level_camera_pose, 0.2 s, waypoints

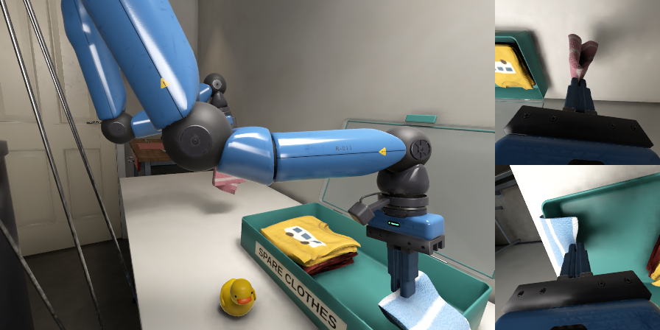R 273 263 329, 10 98 -18, -49 20 85, 3. L -61 139 813, 22 97 7, -33 1 94, 3. Base. Camera 1169, 1 22 97, 100 -6 0
R568566332510598482451520585003 L485535453522597507467501594003 B500500500

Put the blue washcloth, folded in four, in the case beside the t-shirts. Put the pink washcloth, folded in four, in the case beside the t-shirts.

R567570334512597480451523584006 L485535453522597507467501594005
